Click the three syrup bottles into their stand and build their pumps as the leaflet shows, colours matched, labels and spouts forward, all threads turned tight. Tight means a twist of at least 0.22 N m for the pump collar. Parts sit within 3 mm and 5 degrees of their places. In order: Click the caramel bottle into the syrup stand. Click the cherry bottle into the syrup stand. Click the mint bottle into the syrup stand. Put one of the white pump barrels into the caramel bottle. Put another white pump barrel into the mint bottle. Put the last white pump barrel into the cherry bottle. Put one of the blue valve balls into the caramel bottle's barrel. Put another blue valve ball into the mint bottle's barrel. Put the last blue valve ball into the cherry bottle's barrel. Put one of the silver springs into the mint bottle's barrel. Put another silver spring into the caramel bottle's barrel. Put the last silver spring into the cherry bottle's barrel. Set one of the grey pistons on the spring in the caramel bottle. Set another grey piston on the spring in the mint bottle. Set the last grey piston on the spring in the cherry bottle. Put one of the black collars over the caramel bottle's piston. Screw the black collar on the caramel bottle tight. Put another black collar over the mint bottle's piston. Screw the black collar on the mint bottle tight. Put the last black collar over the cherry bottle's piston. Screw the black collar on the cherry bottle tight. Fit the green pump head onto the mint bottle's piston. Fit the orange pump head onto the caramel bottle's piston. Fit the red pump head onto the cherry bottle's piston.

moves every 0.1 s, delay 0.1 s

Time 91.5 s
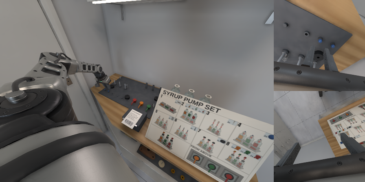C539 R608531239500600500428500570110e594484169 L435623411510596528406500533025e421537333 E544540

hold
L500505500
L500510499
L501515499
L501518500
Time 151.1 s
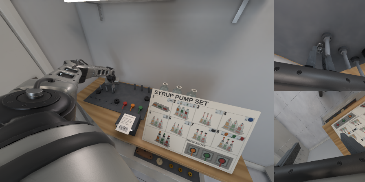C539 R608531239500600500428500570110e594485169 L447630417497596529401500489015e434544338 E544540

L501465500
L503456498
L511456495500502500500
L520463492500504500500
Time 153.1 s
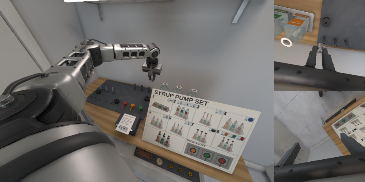C539 R608531239500600500428500570110e594485169 L528586387513596526410500544015e455529345 E544540

L551494481500511500500e539497498
L551496481501510499500e540499496
L551500481501510499500e541500493
L551501481500511500500
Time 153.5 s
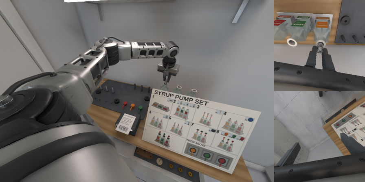C539 R608531239500600500428500570110e594485169 L554583377518595524420500560015e478527343 E544540

L551501480500511500500
L551501480500510500500
L550501481500510499500
L546501482501510499500
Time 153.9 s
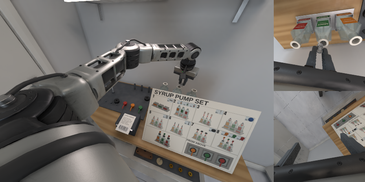C539 R608531239500600500428500570110e594484169 L577584369521596520431500572015e499530335 E544540

L533501487501507500500
L519501493500504500500
L509501497
L505501499
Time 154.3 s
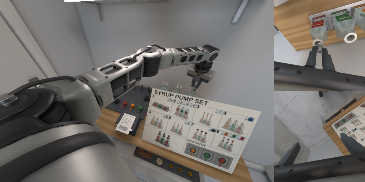C539 R608531239500600500428500570110e593485169 L589584364523596518438500578015e509531328 E544540

hold
L501500499
hold
hold
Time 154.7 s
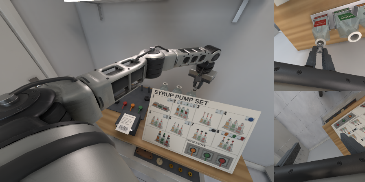C539 R608531239500600500428500570110e593485169 L591584363523596518438500578015e511531326 E544540

L499501501
L499504501500501500500
L500508500
L500510500
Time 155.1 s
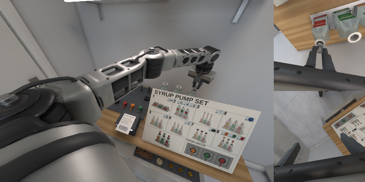C539 R608531239500600500428500570110e594485169 L590586364523596518439500579015e511532327 E544540

L500509500
L500506500
L500503500
hold
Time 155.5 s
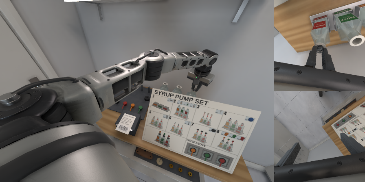C539 R608531239500600500428500570110e594485169 L590589363523596518439500579015e511534326 E544540

hold
L500500500500500500511
hold
hold
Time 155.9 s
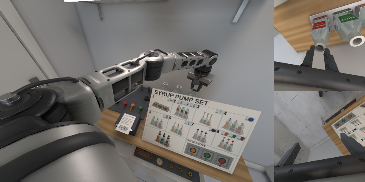C539 R608531239500600500428500570110e594485169 L590589364524595518439500579026e511534326 E544540

hold
L500499500
L499492500
L496484501500499500500
L488479504500498500500e485484511
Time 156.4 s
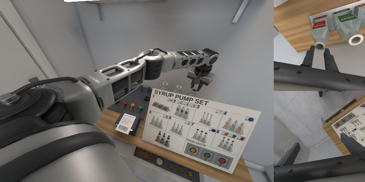C539 R608531239500600500428500570110e594485169 L590586364523595518438500579026e509532327 E544540

L478479507500498501500
L466489511499497501500
L457500514499496501500
L451507516499495501500
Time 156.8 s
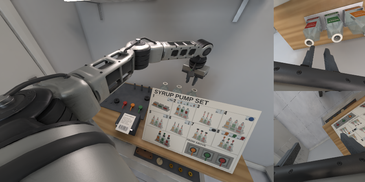C539 R608530239500600500428500570110e593484169 L576580368521596519435500576026e495527337 E544540

L449509517499495501500
L449510517498495501500
L449510516498495502500e456500510
L449511516498495502500
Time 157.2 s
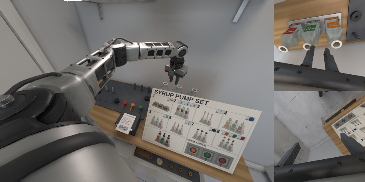C539 R608531239500600500428500570110e594484169 L553585375518596519429500570026e474528344 E544540

L449511516499495501500
L449512516499495501500
L450512516498495501500
L450513516498495502500
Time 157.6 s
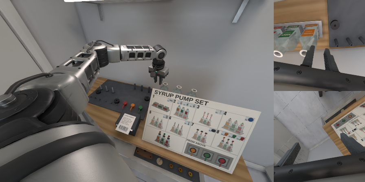C539 R608531239500600500428500570110e594485169 L530590383516597518423500564026e455531345 E544540

L450514516499495502500
L450514516499495501500e468502495
L450515516499495501500e469501492
L450514516499495501500e472502492
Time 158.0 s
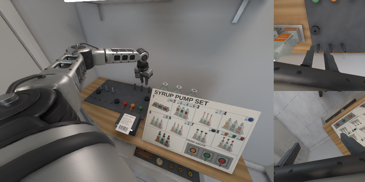C539 R608531239500600500428500570110e594485169 L510596389513598518419500559026e444532343 E544540

L450515516498495501500
L450514517498495501500
L450514516499495501500
L450514516499495501500
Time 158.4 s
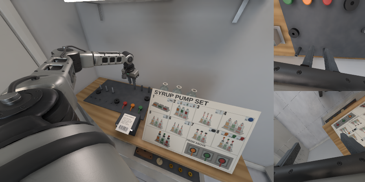C539 R608531239500600500428500570110e594485169 L485603397510598516415500552026e430534338 E544540

L450514516499495501500
L450514516499495501500
L450515515499495501500
L451514516499495501500
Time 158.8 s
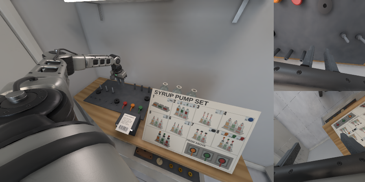C539 R608531239500600500428500570110e594485169 L462609404508599515411500545026e424536335 E544540

L454513515499495501500
L467510511499496501500
L481506506
L490503503500499500500
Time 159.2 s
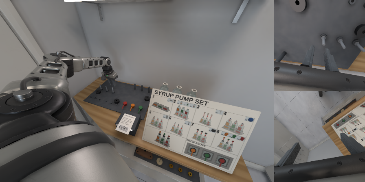C539 R608531239500600500428500570110e594485169 L448614409506599514408500540026e425538335 E544540

L494501502
L497501501
hold
hold
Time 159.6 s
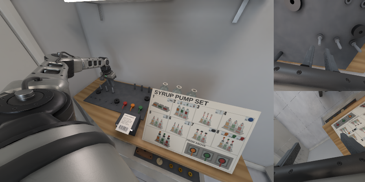C539 R608531239500600500428500570110e594485169 L446614409506599514408500540026e425538335 E544540

hold
L500503500
L500508500
L501514500
L501518499
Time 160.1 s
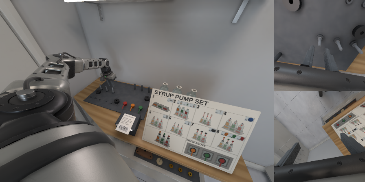C539 R608531239500600500428500570110e594485169 L446617409506599514408500540026e425539335 E544540

L500519499e507503503
L500516500
L500510501
L500507500
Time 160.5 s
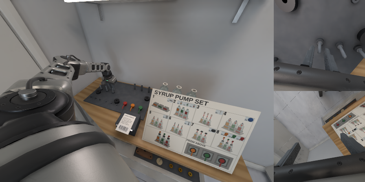C539 R608531239500600500428500570110e594485169 L446625409506599514408500540026e429541337 E544540

hold
hold
L500500500500500500481
hold
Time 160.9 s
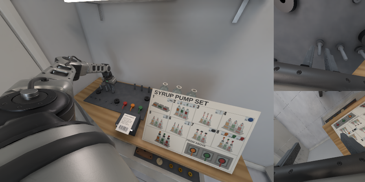C539 R608531239500600500428500570110e594485169 L446626409506599514408500540024e429542337 E544540

hold
L500500500500500500497
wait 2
L501491500
L502481499
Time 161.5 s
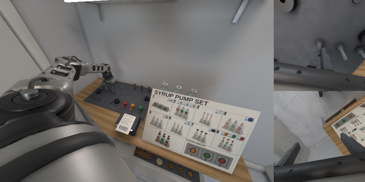C539 R608531239500600500428500570110e594485169 L446626409506599514408500540008e429542337 E544540

L508471497
L517466495
L527469493
L536475490
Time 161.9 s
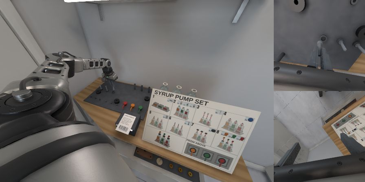C539 R608531239500600500428500570110e594485169 L450614408506599514408500540008e425537335 E544540

L544480488
L547482487
L548483487
L548483487
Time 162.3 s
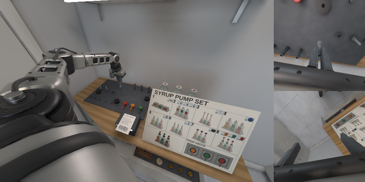C539 R608531239500600500428500570110e594485169 L471603402506599514408500540008e428535337 E544540

L549484487e520494510
L549483487e522492511
L548483487e526494510
L548483487e528494509
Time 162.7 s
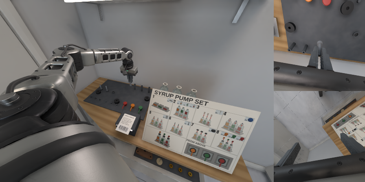C539 R608532239500600500428500570110e594485169 L490597397506599514408500539008e435532340 E544540

L548483487
L548484486
L548483487
L548483487
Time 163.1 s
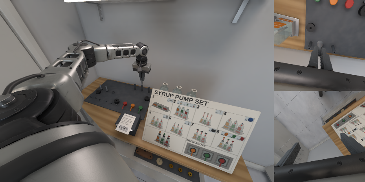C539 R608531239500600500428500570110e594485169 L514588390506599514408500540008e452529344 E544540

L548484487
L549486487e541490499
L547489487e542492497
L544492488e541496495
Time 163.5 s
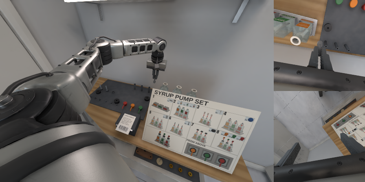C539 R608531239500600500428500570110e594485169 L536581385506599514408500540008e470526344 E544540

L531496491
L517499495
L508500498
L505500499
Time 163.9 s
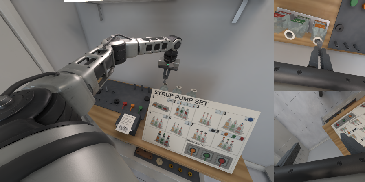C539 R608531239500600500428500570110e594485169 L547580381506599514408500539008e479526343 E544540

hold
L501500500
hold
hold
L500502500
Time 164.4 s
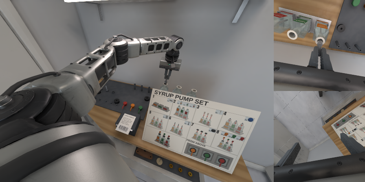C539 R608531239500600500428500570110e594485169 L549580381506599514408500540008e480526342 E544540

L499503500
L499505499
L499508499
L500510500
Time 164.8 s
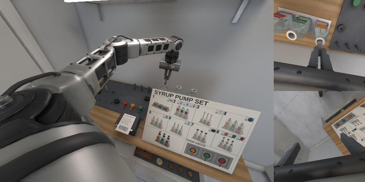C539 R608531239500600500428500570110e594485169 L548581381506599514408500540008e480527343 E544540

L500509500
L500507500
L500505500
hold
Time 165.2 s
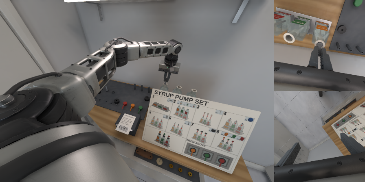C539 R608531239500600500428500570110e594485169 L548585381506599514408500540008e480529343 E544540

hold
hold
L500500500500500500514
hold
hold
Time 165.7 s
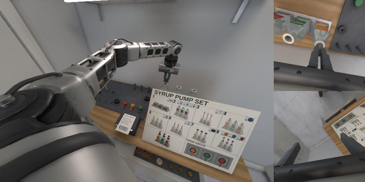C539 R608531239500600500428500570110e594485169 L548585381506599514408500540022e480529343 E544540

hold
L500495500
L500486500
L499475500
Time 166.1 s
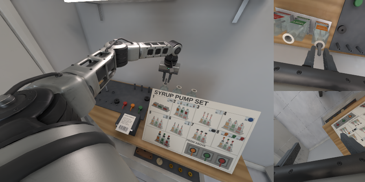C539 R608531239500600500428500570110e594485169 L548584381506599514408500540022e480527343 E544540

L496466501
L488468504501500500504
L478479507
L468495509e470495504
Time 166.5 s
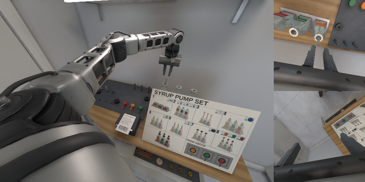C539 R608531239500600500428500570110e594485169 L544571382506599515408500540026e475523343 E544540

L460509512501500500500
L455517514502500499500
L453519514
L452519514501500500500
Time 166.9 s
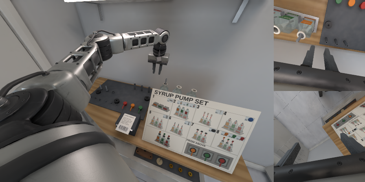C539 R608531239500600500428500570110e594485169 L526575387507598517408500540026e456525344 E544540

L452520514501500500500
L453520514502500499500
L453519514
L452519514501500500500e469503490
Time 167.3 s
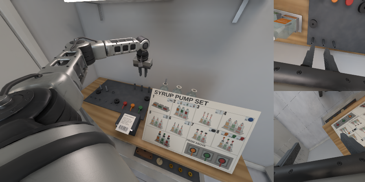C539 R608531239500600500428500570110e594485169 L508583393508598519408500540026e443529343 E544540

L453520514502500499500
L453519514
L452520513501500500500
L453519514502500500500
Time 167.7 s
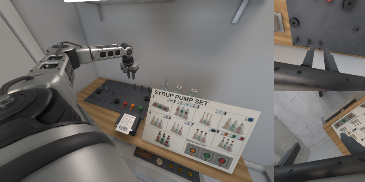C539 R608531239500600500428500570110e594485169 L484592400509597521408500540026e427532336 E544540

L453519514
L452519514501500499500
L452520514502500499500
L452520514
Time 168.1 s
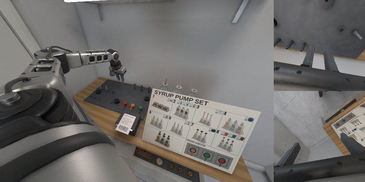C539 R608531239500600500428500570110e594485169 L465600405510597523408500540026e421533333 E544540

L453519514502500500500
L453519513502499499500
L454519513502499499500
L462515512
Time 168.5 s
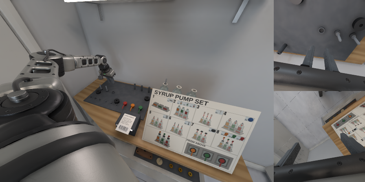C539 R608531239500600500428500570110e594485169 L441610412511596526408500539026e418536331 E544540

L476510508
L487505504
L492502502501500500500
L496502501
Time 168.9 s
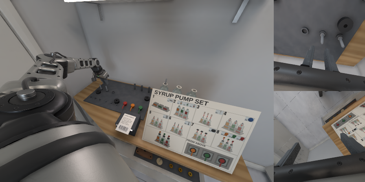C539 R608531239500600500428500570110e594485169 L431614415512596527408500539026e420537332 E544540

hold
hold
hold
hold
L500503500
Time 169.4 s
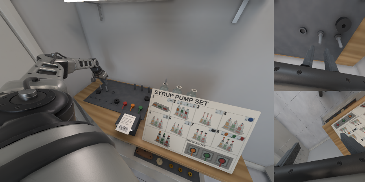C539 R608531239500600500428500570110e594485169 L431614415512595527408500539026e420538332 E544540

L500508500
L500515500
L500519499
L500518499
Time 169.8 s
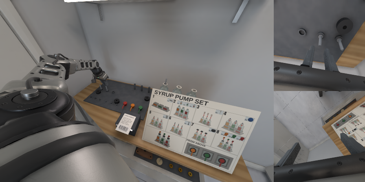C539 R608531239500600500428500570110e594485169 L431619415512595527408500539026e422540333 E544540

L500515500
L500511500
L500507500
L500503500
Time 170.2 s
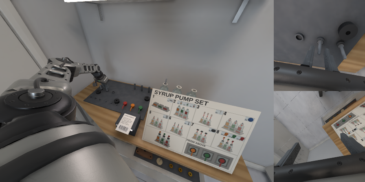C539 R608531239500600500428500570110e594485169 L431625415512595527408500540026e425543334 E544540

hold
hold
L500500500500500500482
hold
